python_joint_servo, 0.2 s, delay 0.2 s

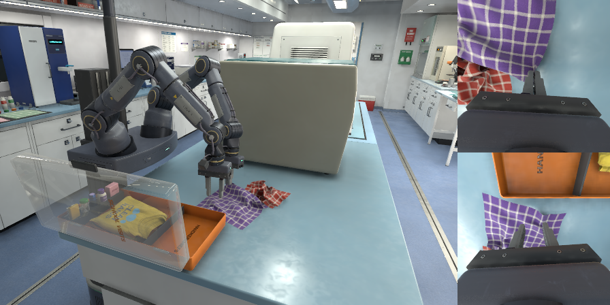R joints -9 53 -13 84 -14 44 96, 545 -190 84, 0 0 -100, -100 -9 0, 36. L joints -20 65 -5 81 -13 38 -74, 520 5 39, -1 -12 -99, -98 21 -2, 2. Torso joints 596. Base. Camera 932 -1031 579, -35 87 -34, 93 38 2
right.servo_j([-0.160, 0.928, -0.232, 1.470, -0.240, 0.774, 1.674])
right.gripper.move(0.036)
left.servo_j([-0.344, 1.142, -0.084, 1.418, -0.226, 0.671, -1.296])
left.gripper.move(0.002)
torso.move(0.596)
base.move(0.000, 0.000, 0.000)

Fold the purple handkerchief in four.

right.servo_j([-0.216, 0.893, -0.297, 1.675, -0.198, 0.615, 1.844])
right.gripper.move(0.033)
left.servo_j([-0.345, 1.137, -0.086, 1.431, -0.228, 0.653, -1.294])
left.gripper.move(0.000)
